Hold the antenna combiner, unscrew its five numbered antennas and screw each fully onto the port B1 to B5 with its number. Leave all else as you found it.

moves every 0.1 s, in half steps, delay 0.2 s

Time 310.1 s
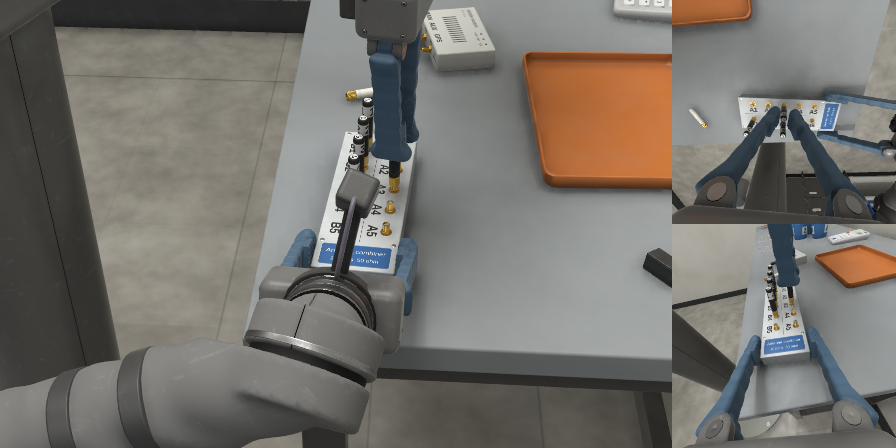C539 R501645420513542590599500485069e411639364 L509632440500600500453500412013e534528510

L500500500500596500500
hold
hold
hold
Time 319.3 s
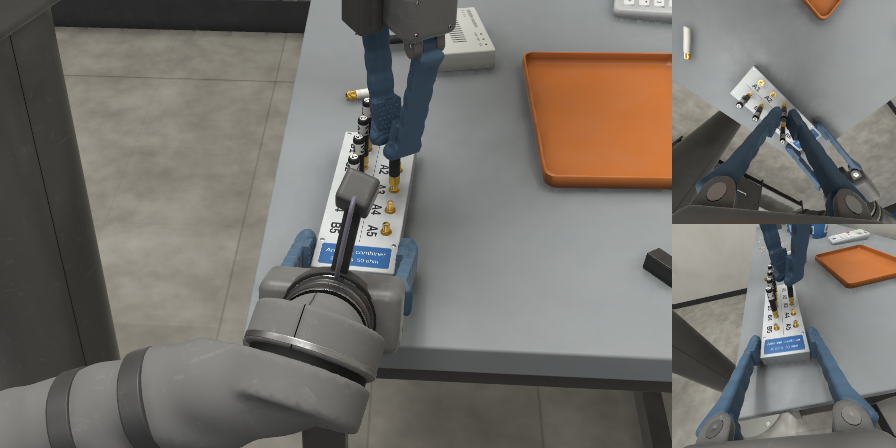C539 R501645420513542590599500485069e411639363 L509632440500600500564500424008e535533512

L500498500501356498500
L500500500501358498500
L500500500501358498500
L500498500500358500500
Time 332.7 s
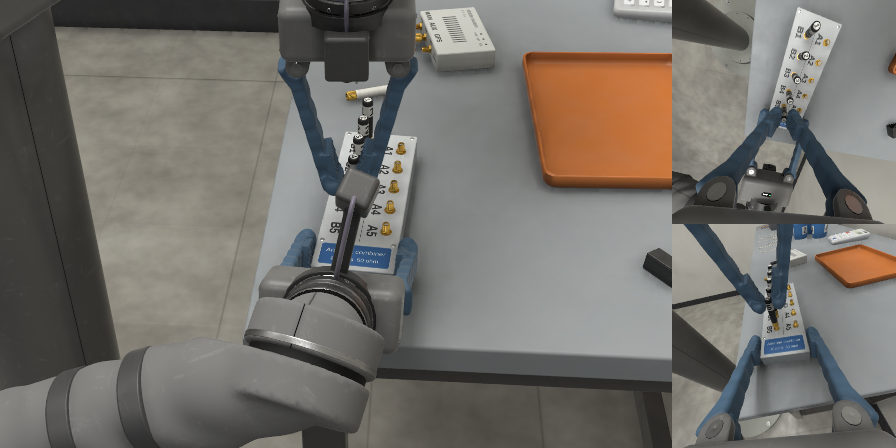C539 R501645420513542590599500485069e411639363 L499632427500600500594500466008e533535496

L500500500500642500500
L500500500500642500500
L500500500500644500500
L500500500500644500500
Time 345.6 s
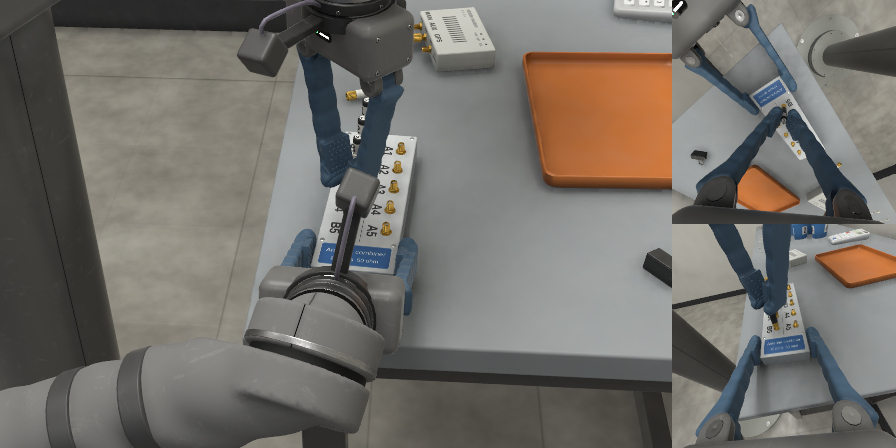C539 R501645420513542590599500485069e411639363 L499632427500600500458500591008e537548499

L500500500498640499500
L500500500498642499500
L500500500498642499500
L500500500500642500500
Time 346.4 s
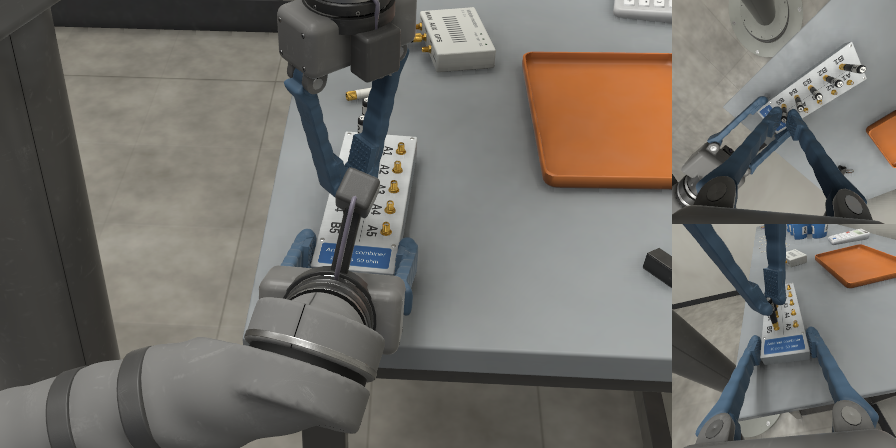C539 R501645420513542590599500485069e411639363 L499632427500600500592500539008e534538496

L498500499500644500500
L498500499500644500500
L498500499500642500500
L498500499499642502500
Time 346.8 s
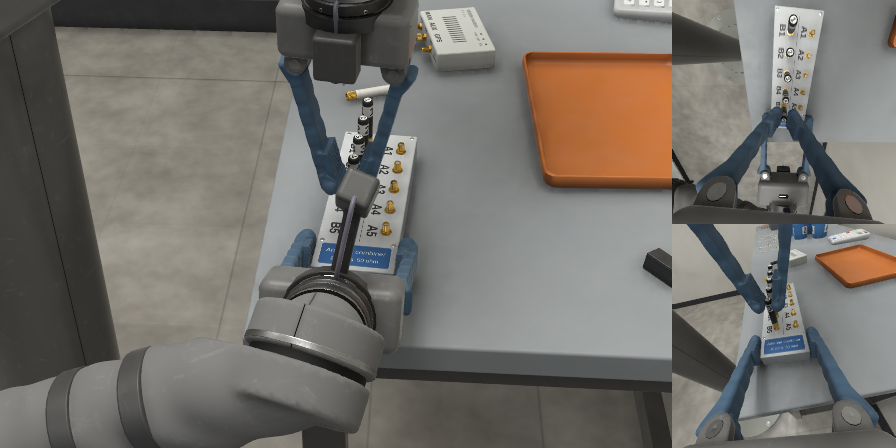C539 R501645420513542590599500485069e411639363 L499632427501600500590500456008e533534495

L498500499500642500500
L498500499500642500500
L498500499500642500500
L498500499500642500500
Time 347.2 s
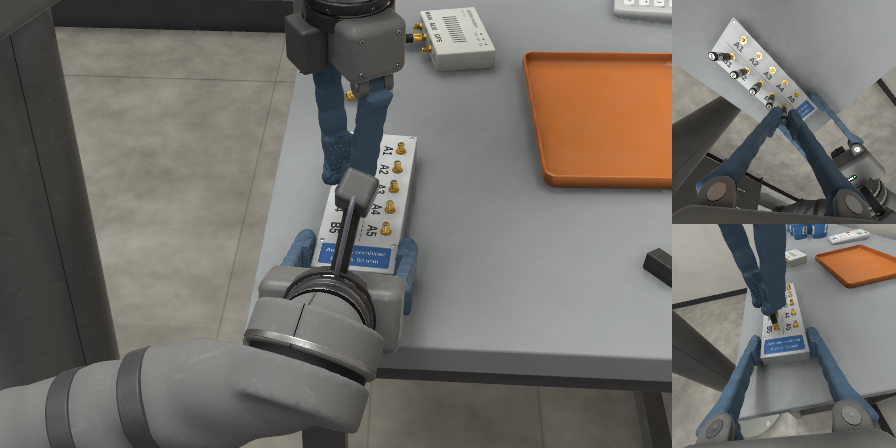C539 R501645420513542590599500485069e411639363 L499632427500600500526500403008e532531494

L498500499500644500500
L498500499500642500500
L500500500500642500500
L500500500500634500500
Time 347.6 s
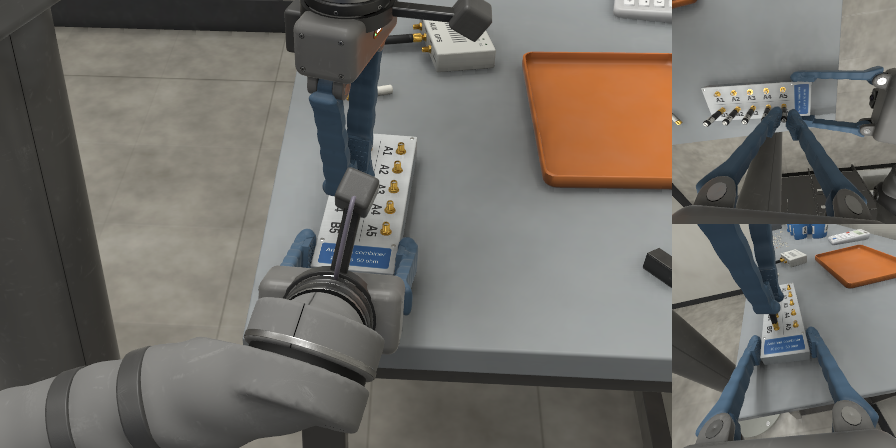C539 R501645420513542590599500485069e411639363 L499632427500600500443500418008e530528493

L500500500500596500500
hold
hold
hold
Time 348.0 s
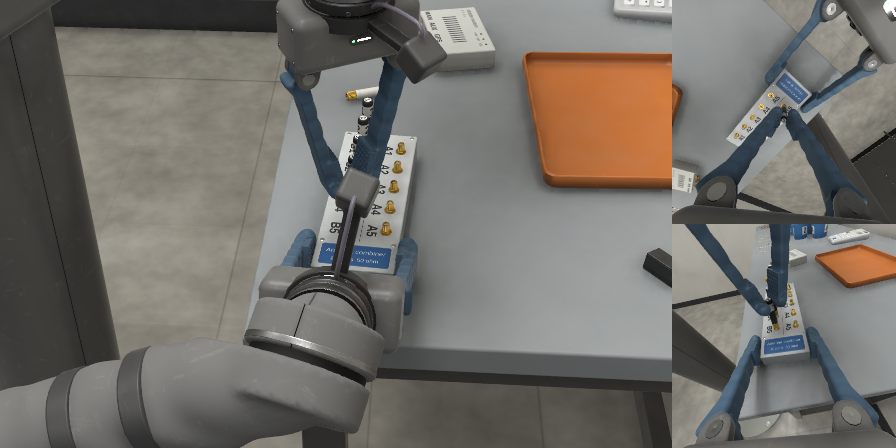C539 R501645420513542590599500485069e411639363 L499632427500600500406500466008e530527493

hold
L500500500500500500510
L500500500500500500505
hold
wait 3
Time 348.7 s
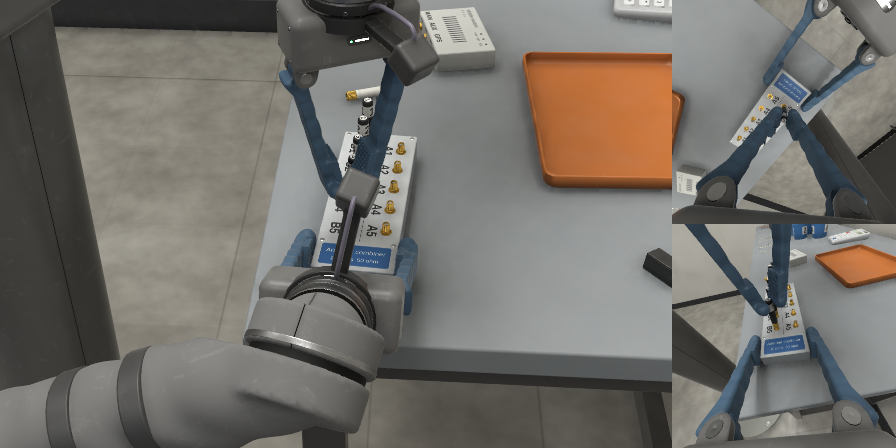C539 R501645420513542590599500485069e411639363 L499632427500600500406500467016e530527493

L500498500500492500500
L500498500500452500500
L500500500500408500500e500500500
L500500500500374500500
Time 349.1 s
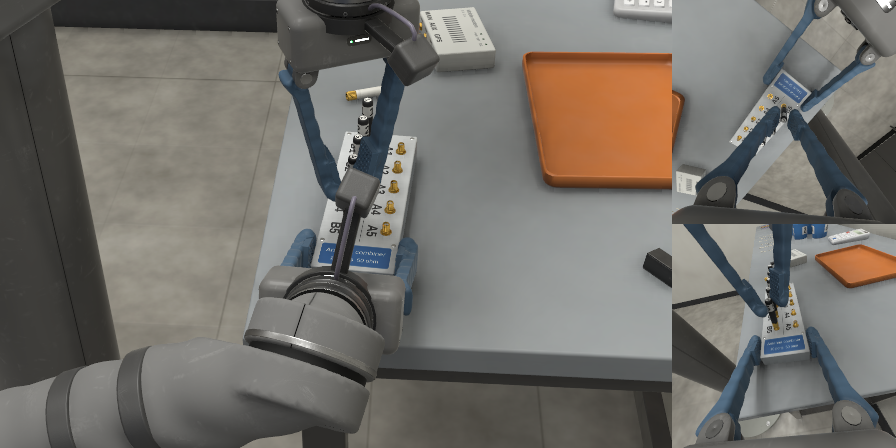C539 R501645420513542590599500485069e411639363 L499632427500600500407500464013e530527493

L500500500500362500500
L500500500500358500500
L500500500500358500500
L500500500500358500500
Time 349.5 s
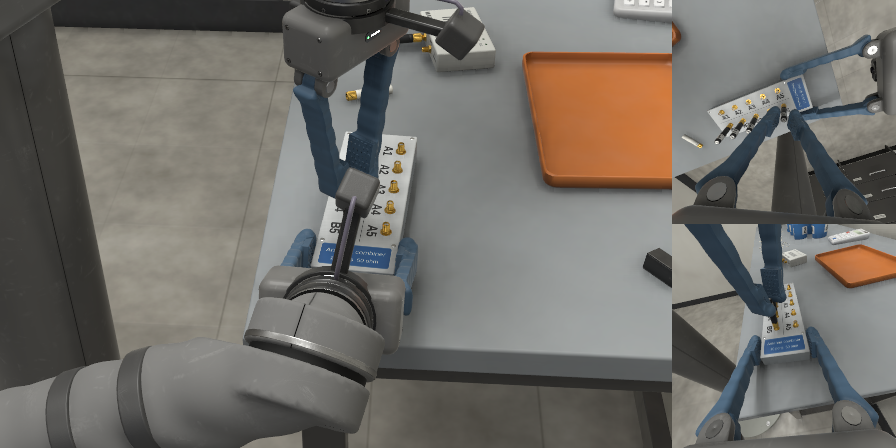C539 R501645420513542590599500485069e411639363 L499632427500600500454500411013e530528493

L500500500500358500500
L500500500500358500500
L500500500500358500500
L500500500500358500500
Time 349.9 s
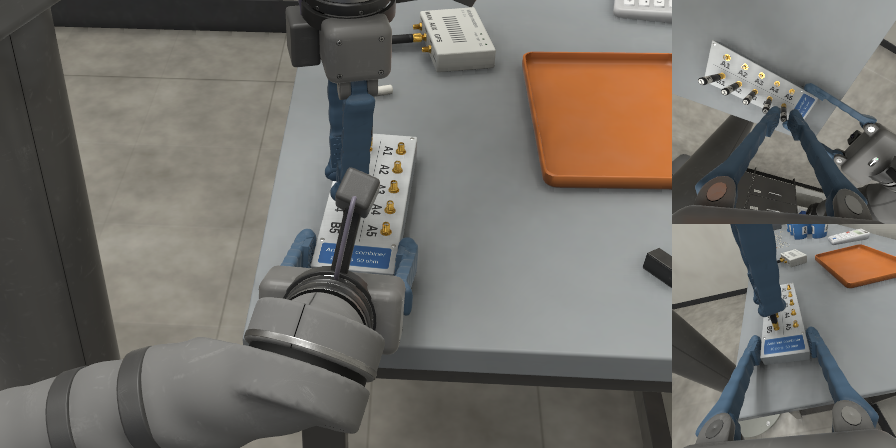C539 R501645420513542590599500485069e411639363 L499632427500600500537500407013e532531494

L500500500500358500500
L500500500498358499500
L500500500500358500500
L500500500500358500500
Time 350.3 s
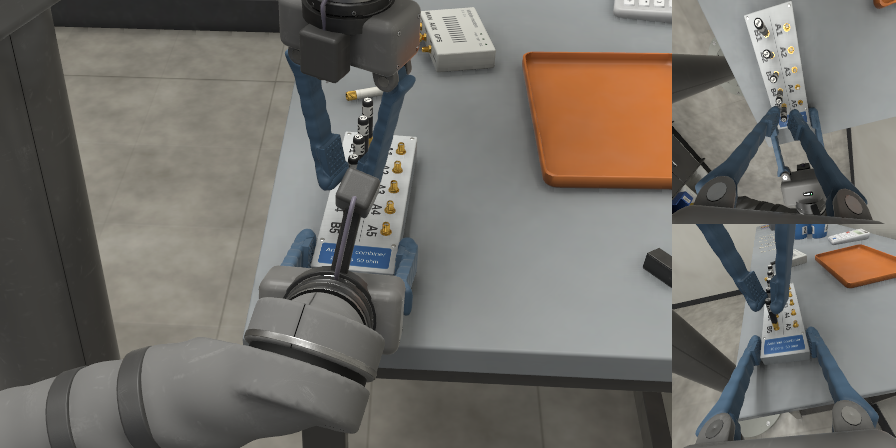C539 R501645420513542590599500485069e411639363 L499632427500600500594500467013e533535496

L500500500500358500500e506518502
L500500500501358498500
L500500500501356498500
L498500499500356500500
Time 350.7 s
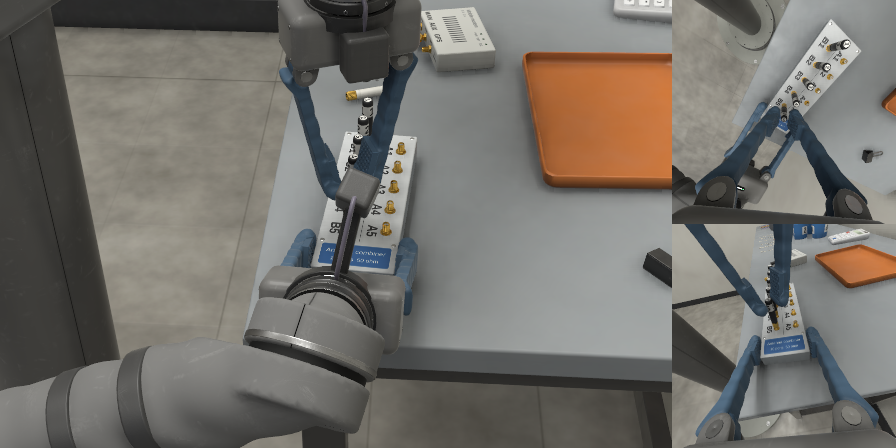C539 R501645420513542590599500485069e411639363 L499632427500600500587500550013e535538497

L500500500500358500500
L500500500500358500500
L500502500500358500500
L500502500500358500500
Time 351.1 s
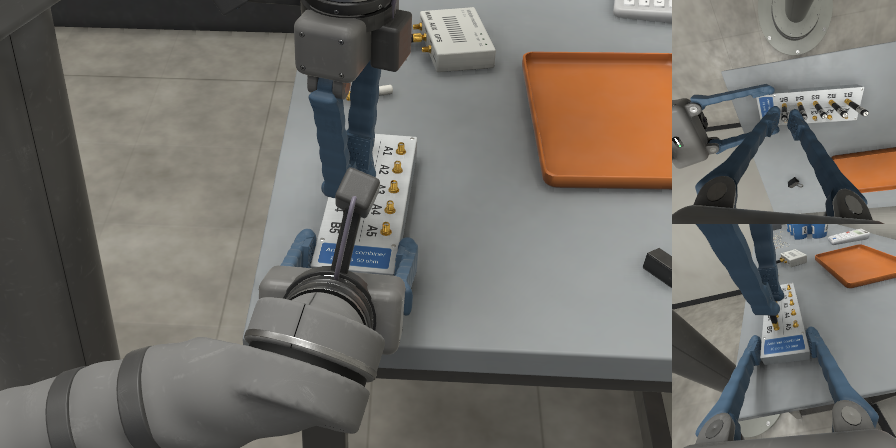C539 R501645420513542590599500485069e411639363 L499632427500600500518500598013e536543498

L500500500500366500500
L500500500500406500500
L500500500500450500500
hold
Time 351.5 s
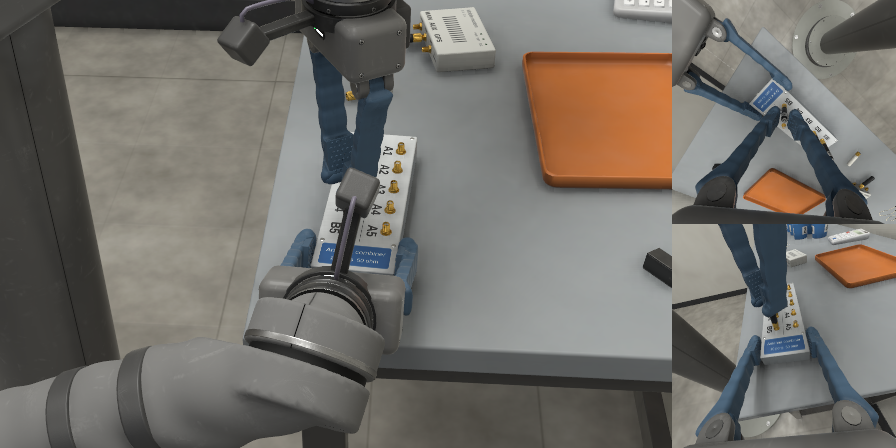C539 R501645420513542590599500485069e411639363 L499632427500600500440500580013e537549499

hold
hold
L500500500500502500487
hold
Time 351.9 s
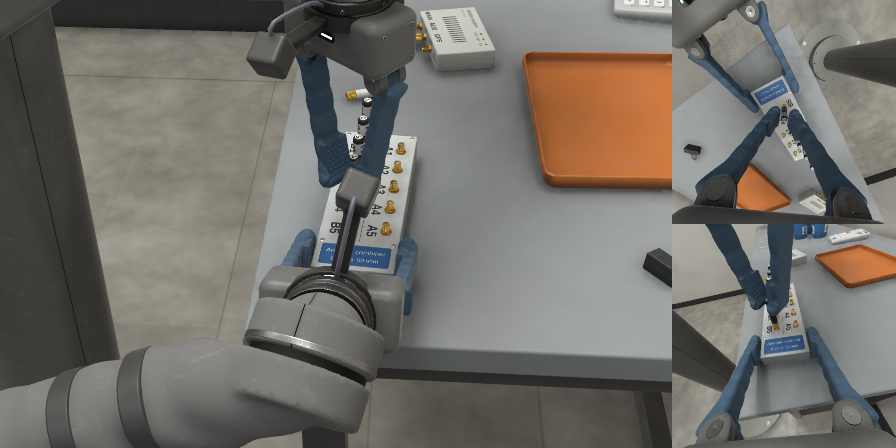C539 R501645420513542590599500485069e411639363 L499632427500600500430500571013e537550499

hold
hold
hold
hold
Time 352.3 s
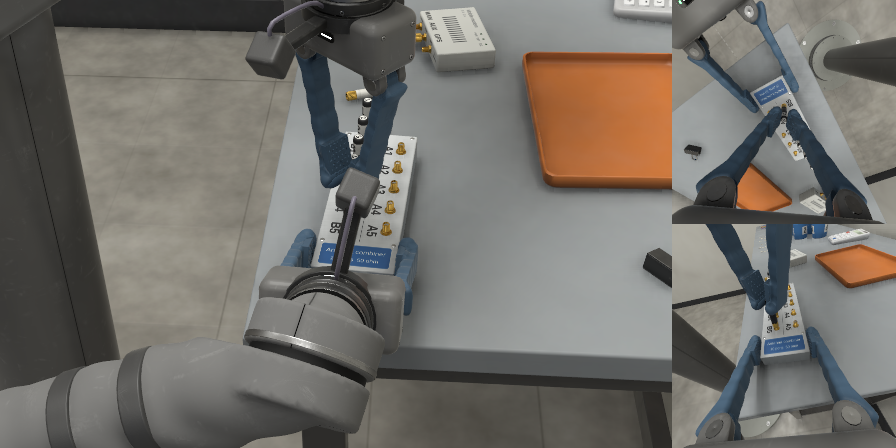C539 R501645420513542590599500485069e411639363 L499632427500600500430500572008e537550499

L500500500500506500500
L500500500500544500500
L500500500500588500500e493470492
L500500500500620500500
L500500500500630500500
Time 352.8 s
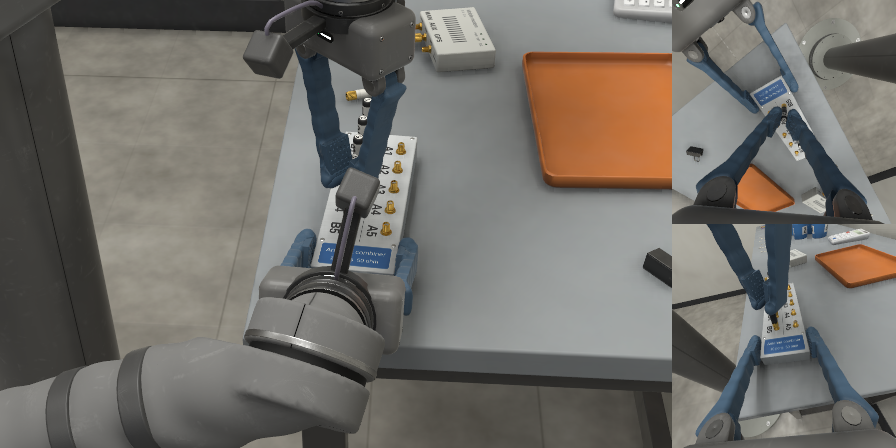C539 R501645420513542590599500485069e411639363 L499632427500600500441500581008e537548499

L500500500500632500500
L500500500500634500500
L500500500498634499500
L500500500498634499500
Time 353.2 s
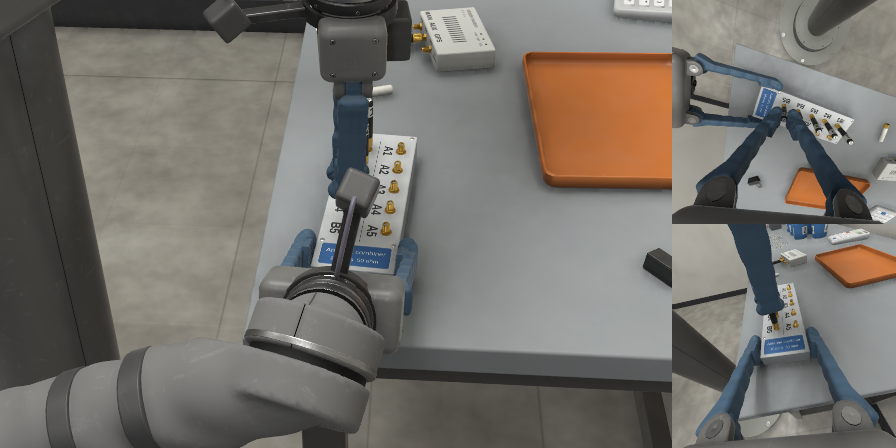C539 R501645420513542590599500485069e411639363 L499632427499600500514500599008e536542498

L500500500498632499500
L500500500500634500500
L500500500500634500500
L500500500500634500500
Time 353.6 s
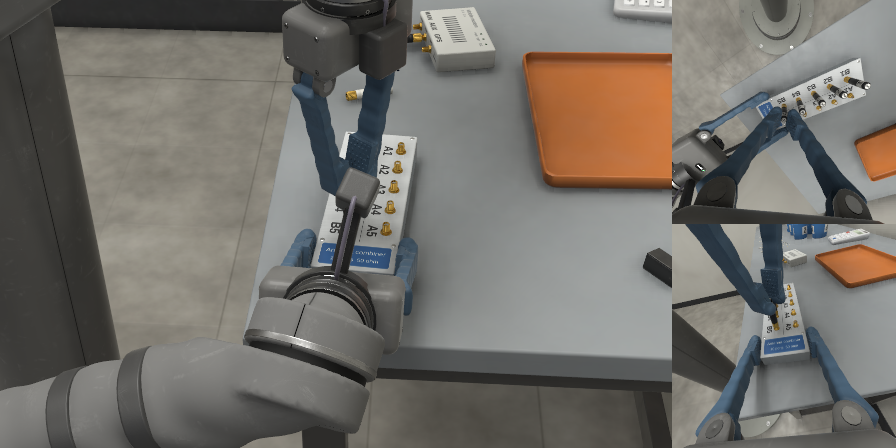C539 R501645420513542590599500485069e411639363 L499632427500600500581500558008e534538497

L500500500500634500500
L500500500500634500500
L500500500500634500500
L500500500500632500500
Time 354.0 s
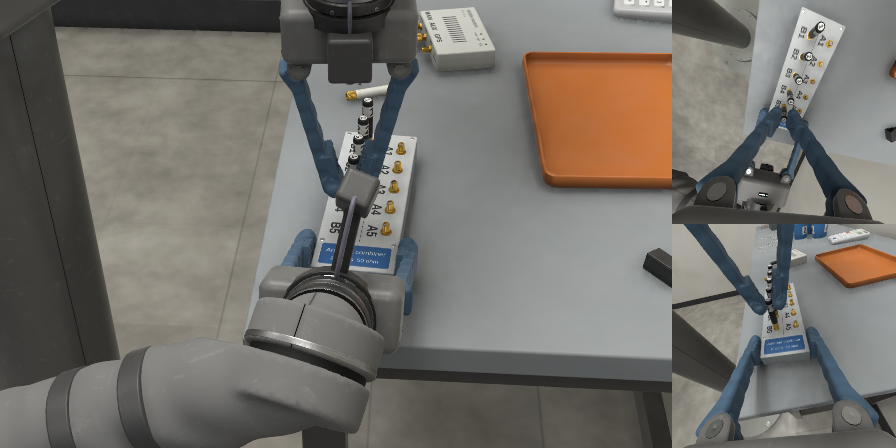C539 R501645420513542590599500485069e411639363 L499632427500600500598500481008e533534495

L500500500500632500500
L500500500500634500500
L500500500500634500500e489478494
L500500500500632500500
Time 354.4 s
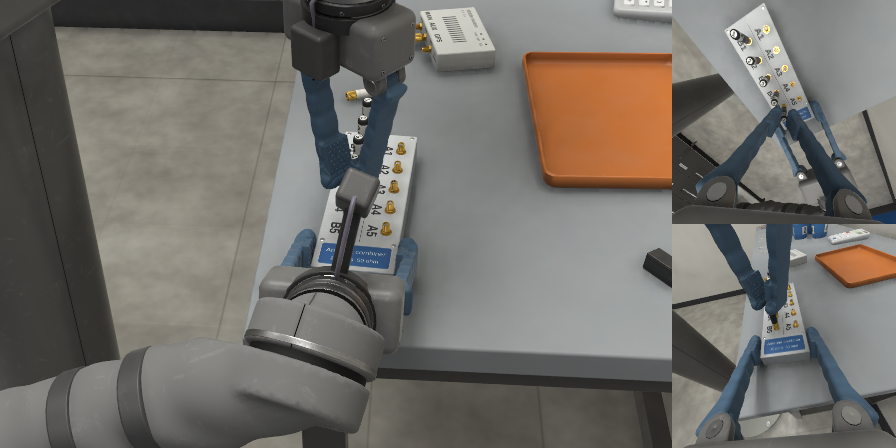C539 R501645420513542590599500485069e411639363 L499632427500600500555500416008e532531494

L500500500500626500500
L500500500500616500500
L500500500500604500500
L500500500500594500500
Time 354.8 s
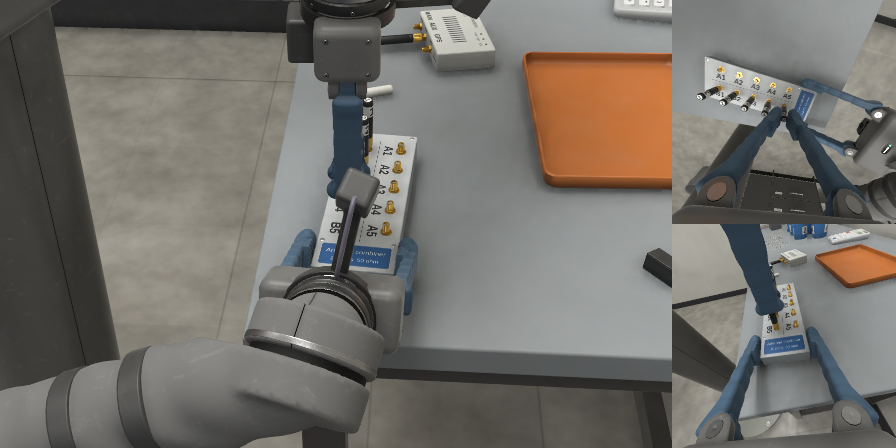C539 R501645420513542590599500485069e411639363 L499632427500600500472500404008e531528494

L500500500500584500500
L500500500500576500500
L500500500500568500500
L500500500500562500500
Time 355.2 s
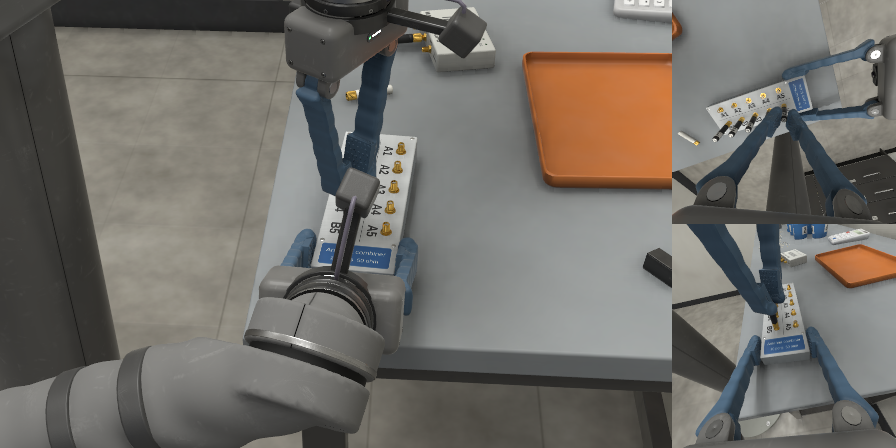C539 R501645420513542590599500485069e411639363 L499632427500600500431500428008e530527493

L500500500500556500500
L500500500500548500500
L500500500500532500500
hold
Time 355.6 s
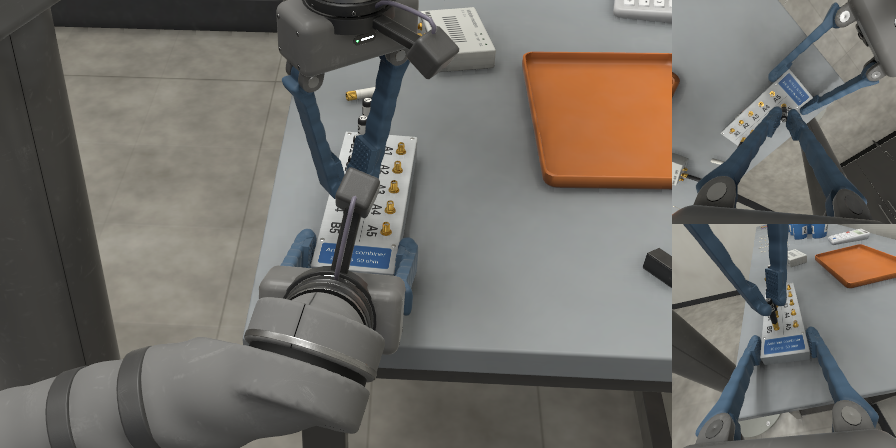C539 R501645420513542590599500485069e411639363 L499632427500600500410500457008e530527493

hold
hold
L500500500500500500510
L500500500500500500506
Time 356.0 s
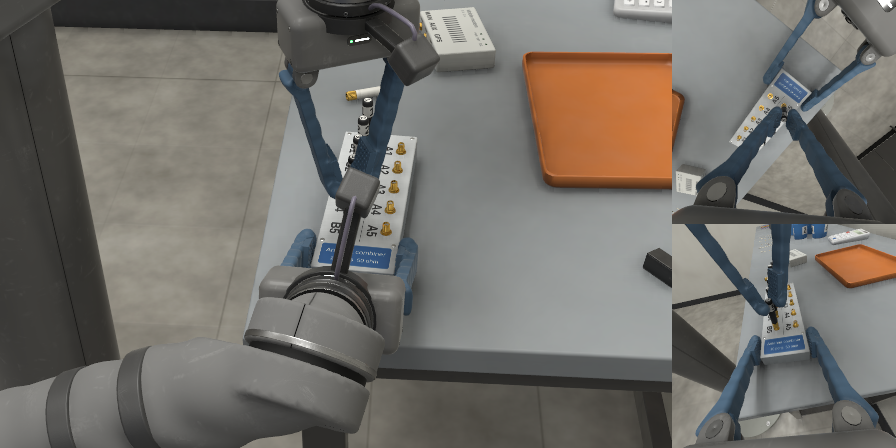C539 R501645420513542590599500485069e411639363 L499633427500600500406500467008e530527493

hold
hold
hold
hold
L500498500
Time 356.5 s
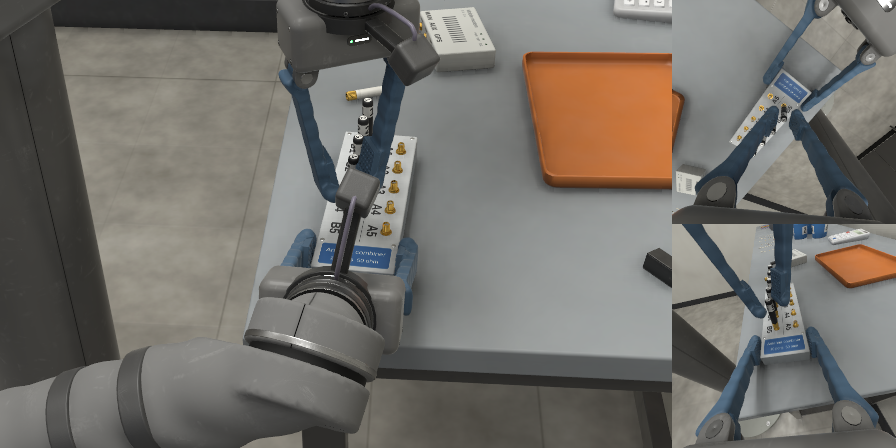C539 R501645420513542590599500485069e411639363 L499633427500600500406500467014e530527493

L500488500
L500476500
L500466500
L500466500
L498476499
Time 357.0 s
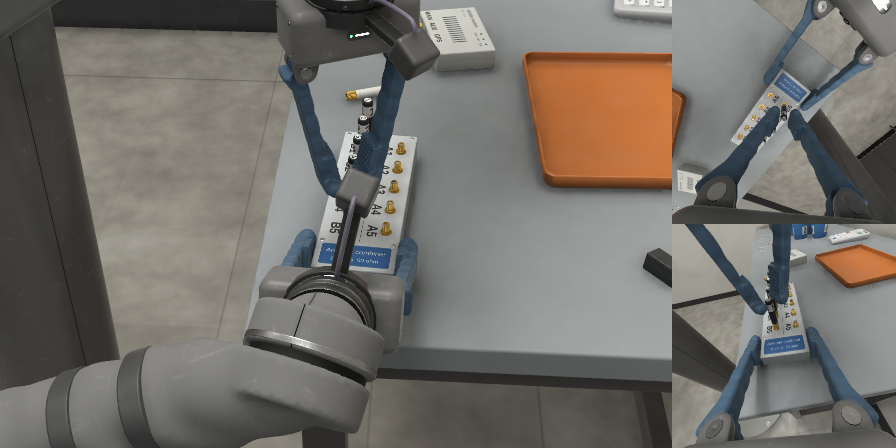C539 R501645420513542590599500485069e411639363 L499630427500600500406500467014e529525494

hold
hold
L500500500
hold
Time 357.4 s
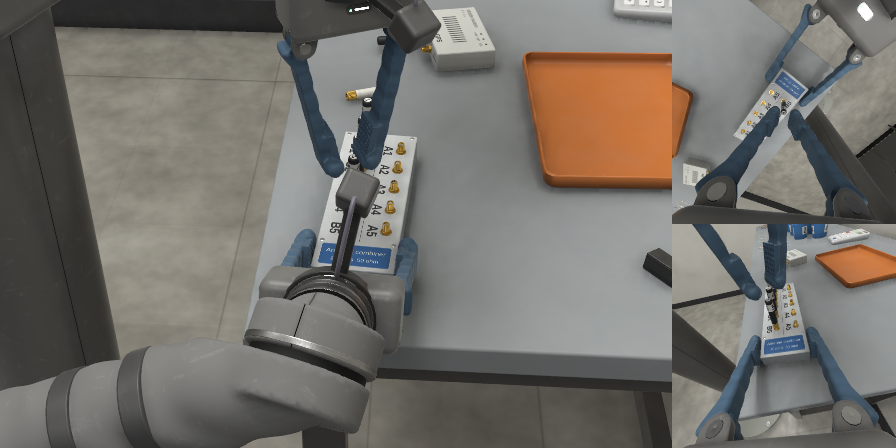C539 R501645420513542590599500485069e411639363 L499626427500600500406500467014e529523495

R500500500500500500531 L500500500500500500540
L500494500500500500540
L500486500500500500540
L499474502497500500540
L500466503494500501540
L500454507489502502540
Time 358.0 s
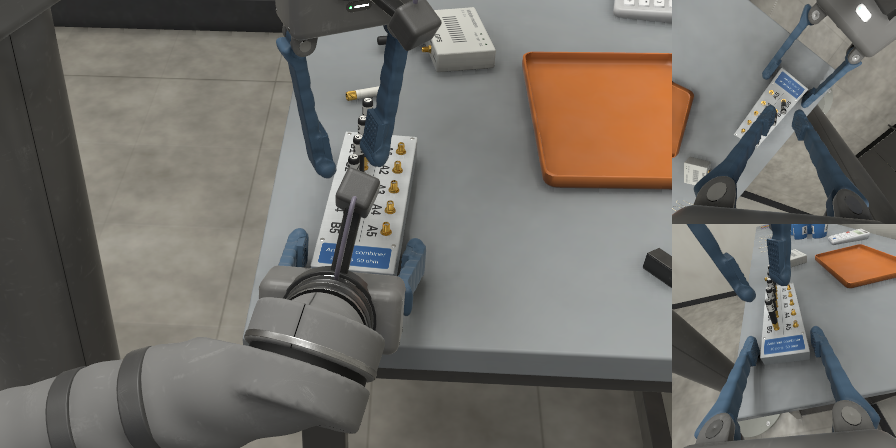C539 R501645420513542590599500485100e411639363 L499625427500600500406500467053e528522496

L500446510482500501530
R498494489 L497438518476500505500
R495488476 L497432523474500505500
R494478455 L499430524472500504500
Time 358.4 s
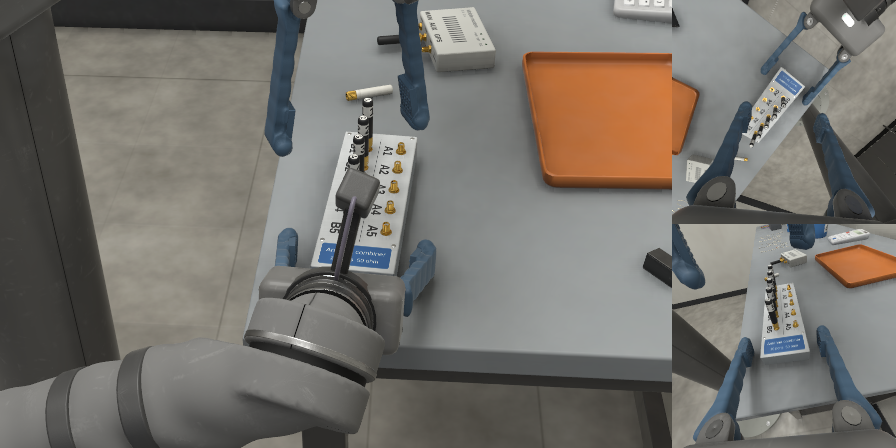C539 R500645420513542590599500485100e411639363 L499615428499599490406496467100e529519506

R490468440 L498430526472500504500e495492609
R490450427 L497436523475500503500e492496600
R490436424 L497442520478500503500e490502588
R489430432 L497452518482500504500e491506574
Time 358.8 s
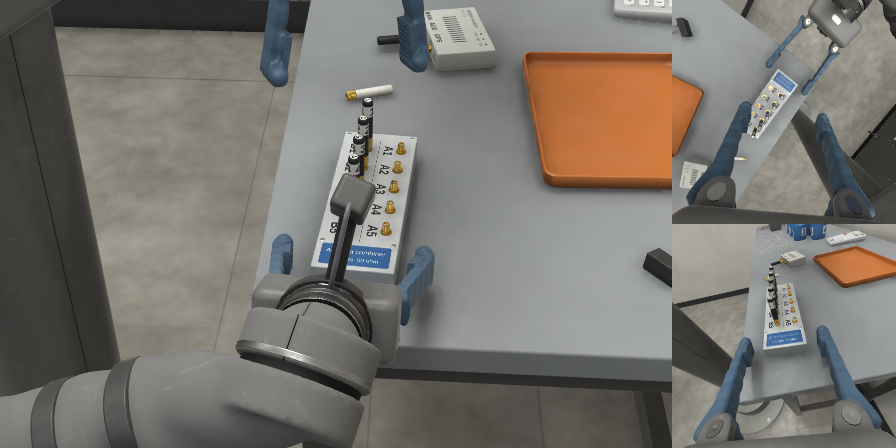C539 R499641412514542590599500485100e410635357 L498605432497597475406489468100e528517525

R491434443 L499462514485500503500
R493448457 L500472510490500503500
R495462471 L500482507493502502500
R498480483 L499490504
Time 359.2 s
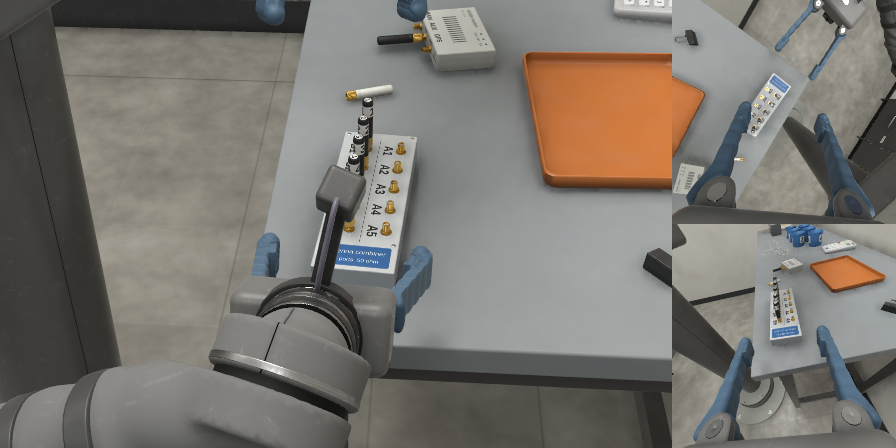C539 R497628400514543589599500485100e410629350 L498596435496593464406484470100e527518537

L499496502497500500500
hold
hold
hold
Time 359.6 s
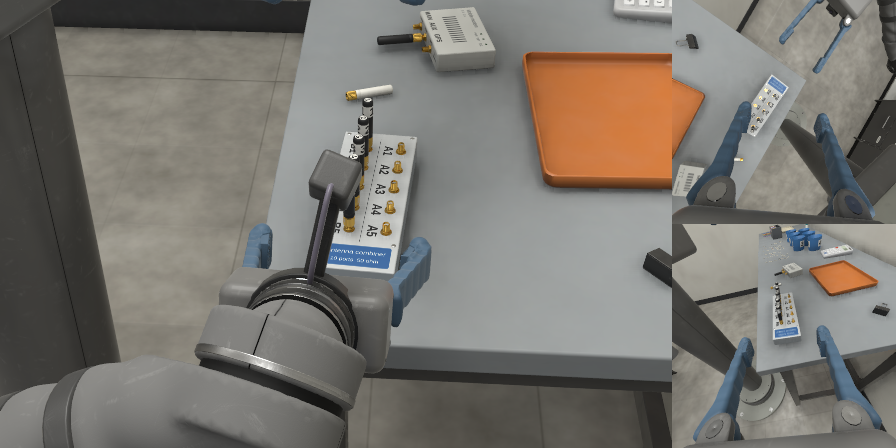C539 R497626398513542590599500485100e411628348 L498594436495592462406483471100e527519539

hold
hold
hold
hold
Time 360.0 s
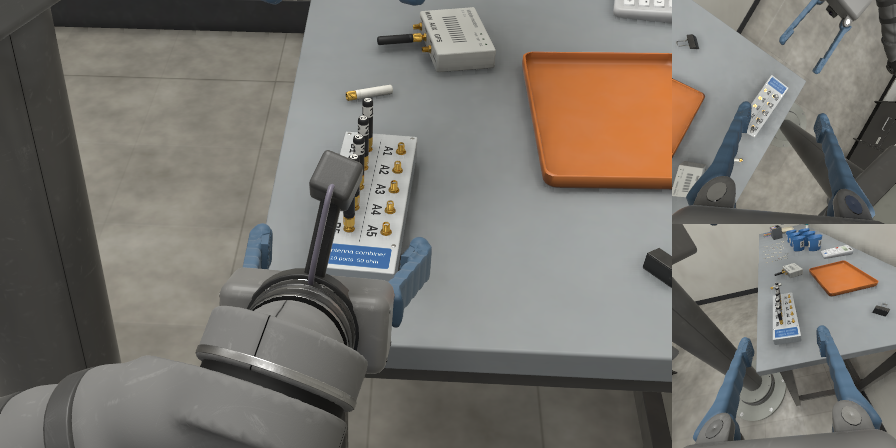C539 R497626398513542590599500485100e411628348 L498594436495592462406483470100e527519539

hold
hold
hold
hold
